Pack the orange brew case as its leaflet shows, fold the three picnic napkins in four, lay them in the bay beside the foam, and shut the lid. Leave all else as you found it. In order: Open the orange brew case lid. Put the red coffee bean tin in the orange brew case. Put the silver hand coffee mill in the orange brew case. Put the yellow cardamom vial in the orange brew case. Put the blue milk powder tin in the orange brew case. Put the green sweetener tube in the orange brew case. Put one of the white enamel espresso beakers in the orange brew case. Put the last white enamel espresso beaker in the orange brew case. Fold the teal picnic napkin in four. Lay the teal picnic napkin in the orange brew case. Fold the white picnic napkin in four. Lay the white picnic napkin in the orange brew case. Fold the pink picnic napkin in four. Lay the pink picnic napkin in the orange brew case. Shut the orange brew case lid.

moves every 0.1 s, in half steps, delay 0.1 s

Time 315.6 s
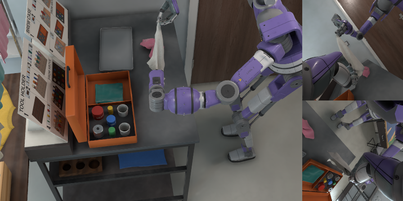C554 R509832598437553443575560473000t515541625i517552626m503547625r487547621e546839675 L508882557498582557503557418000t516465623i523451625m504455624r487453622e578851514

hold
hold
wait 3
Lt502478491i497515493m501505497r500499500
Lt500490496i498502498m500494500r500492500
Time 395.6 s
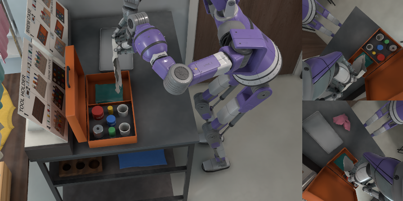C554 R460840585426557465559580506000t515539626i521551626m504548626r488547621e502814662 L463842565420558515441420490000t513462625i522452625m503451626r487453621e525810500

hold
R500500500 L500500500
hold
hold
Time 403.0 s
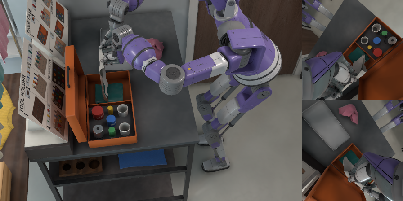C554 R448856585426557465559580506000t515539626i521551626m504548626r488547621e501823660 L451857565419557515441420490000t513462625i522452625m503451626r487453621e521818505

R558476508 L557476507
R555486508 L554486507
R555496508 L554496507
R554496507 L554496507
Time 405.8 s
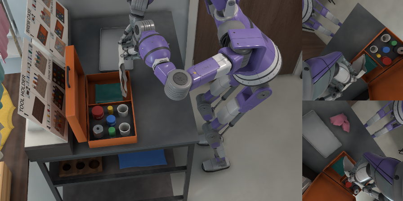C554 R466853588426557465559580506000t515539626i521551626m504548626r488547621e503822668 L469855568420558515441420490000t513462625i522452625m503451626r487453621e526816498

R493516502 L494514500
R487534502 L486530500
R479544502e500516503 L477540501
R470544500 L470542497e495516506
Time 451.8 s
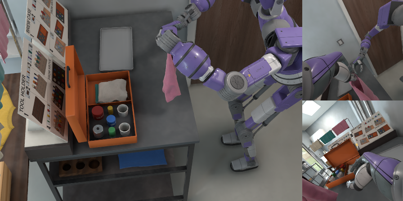C554 R516880608483538409402500518029t515525624i521569625m504569625r488570622e595856705 L523828560511597522512521403000t514459625i518449626m504450625r488453621e577815494

hold
hold
hold
L500500500500498500500
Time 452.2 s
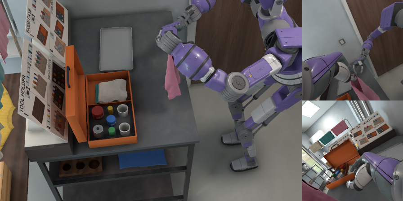C554 R516880608483537409402500518029t515525624i521569625m504569625r488570622e595856705 L524828561511597522512521403000t514459625i518449626m504450625r488453621e577815494

hold
hold
hold
hold
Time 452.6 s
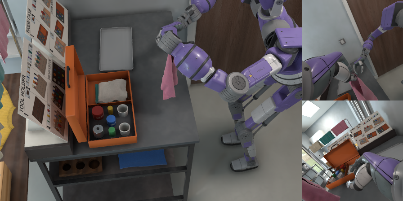C554 R516880608483537409402500518029t515525624i521569625m504569625r488570622e595856705 L524828561511597522513521403000t514459625i518449626m504450625r488453621e577815493

hold
hold
hold
hold
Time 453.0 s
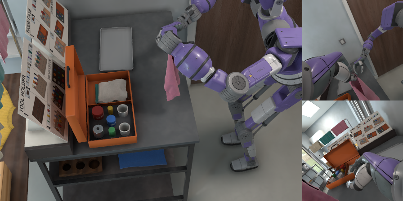C554 R516880608483537409402500518029t515525624i521569625m504569625r488570622e595856705 L524828561511597522513521403000t514459625i518449626m504450625r488453621e577815493

hold
hold
hold
hold
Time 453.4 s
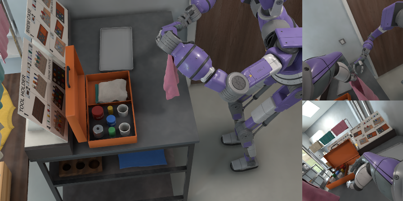C554 R516880608483537409402500518029t515525624i521569625m504569625r488570622e595856705 L524828561511597522513521403000t514459625i518449626m504450625r488453621e577815493

hold
hold
hold
hold
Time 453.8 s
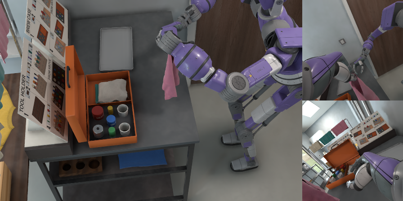C554 R516880608483537409402500518029t515525624i521569625m504569625r488570622e595856705 L524828561511597522513521403000t514459625i518449626m504450625r488453621e577815493

hold
hold
hold
hold
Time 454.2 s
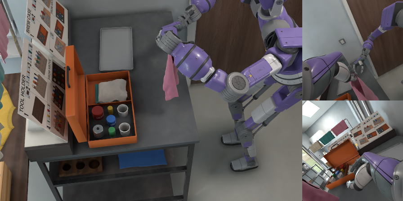C554 R516880608483537409402500518029t515525624i521569625m504569625r488570622e595856705 L524828561511597522513521403000t514459625i518449626m504450625r488453621e577815493

hold
hold
hold
hold
hold
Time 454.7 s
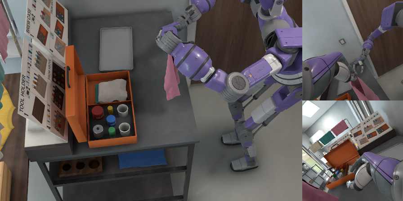C554 R516880608483537409402500518029t515525624i521569625m504569625r488570622e595856705 L524828561511597522513521403000t514459625i518449626m504450625r488453621e577815493

hold
hold
hold
hold
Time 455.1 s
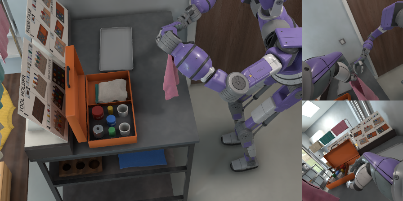C554 R516880608483537409402500518029t515525624i521569625m504569625r488570622e595856705 L524828561511597522513521403000t514459625i518449626m504450625r488453621e577815493

hold
hold
L500500500501502499500
L499500499510504495500
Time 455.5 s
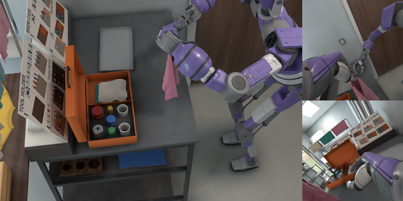C554 R516880608483537409402500518029t515525624i521569625m504569625r488570622e595856705 L524828561511597523513521403000t514459625i518449626m504450625r488453621e577815494

L497500497520506494500
L497500497525506491500
L497500497525506491500
L499500499525506491500
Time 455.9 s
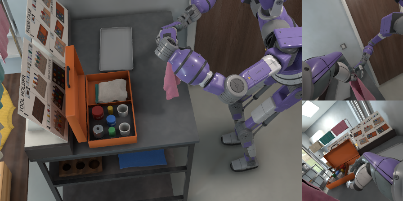C554 R516880608483537409402500518029t515525624i521569625m504569625r488570622e595856705 L523827561518591537510536407000t514459625i518449626m504450625r488453621e576820494

L499500499527508492500
L499502499528508491500
L497502500525506491500
L499502499525506491500e491540513
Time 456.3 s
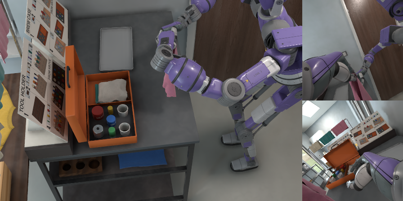C554 R516880608483538409402500518029t515525624i521569625m504569625r488570622e595856705 L523827561526581552509552415000t514459625i518449626m504450625r488453621e575826495

L499502499525508491500
L497502500527508489500e487546523
L497500500525506491500e489546523
L499504499525506491500
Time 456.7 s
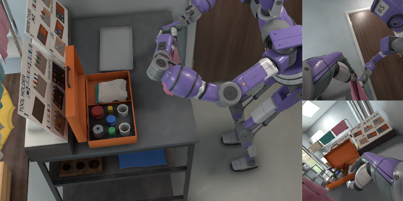C554 R516880608483537409402500518029t515525624i521569625m504569625r488570622e595856705 L523827561534567566509568427000t514459625i518449626m504450625r488453621e573835499

L499502499525506491500e492540526
L500502500517506494500
hold
hold
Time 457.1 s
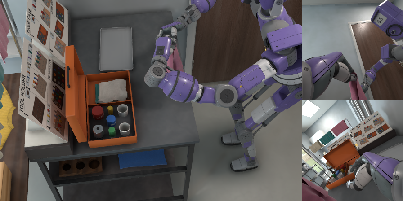C554 R516880608483537409402500518029t515525624i521569625m504569625r488570622e595856705 L523827561538559571509574434000t514459625i518449626m504450625r488453621e572841503

hold
hold
hold
hold
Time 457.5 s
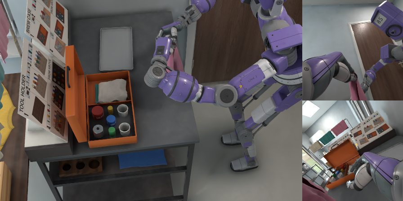C554 R516880608483537409402500518029t515525624i521569625m504569625r488570622e595856705 L523827561539559571509574434000t514459625i518449626m504450625r488453621e572841503

hold
hold
hold
hold
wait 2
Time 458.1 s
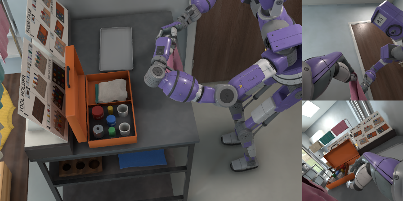C554 R516880608483537409402500518029t515525624i521569625m504569625r488570622e595856705 L523827561538559571509574434000t514459625i518449626m504450625r488453621e572841503

hold
hold
hold
hold
R501488479497498500500m500501500r500499500
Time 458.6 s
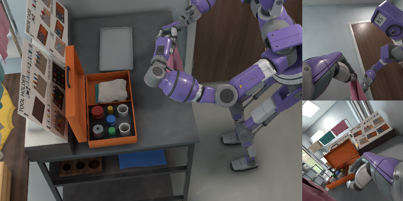C554 R516880608483537409402500518029t515525624i521569625m504569625r488570622e595856705 L523827561538559571509574434000t514459625i518449626m504450625r488453621e572841503

R500478459492494500500t500505499i500497499m500499500
R500470448490492502500t500501500i500499500
R500470450490492502500t500505499i500497500e468508481
R500470450492492500500t501511497i500494499m500497499e467506480
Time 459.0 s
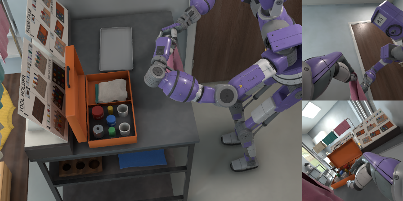C554 R516875600486533406401500514026t515527624i521568625m504569625r488569622e590859701 L523827561539559571509574434000t514459625i518449626m504450625r488453621e572841503

R498472452492492500500t500498500i500501500m500500501e470510477
R498470449490492502500t500495501e471514473 L500498500
R500474450490492502500i500504501m500501501
R500472450490492502500
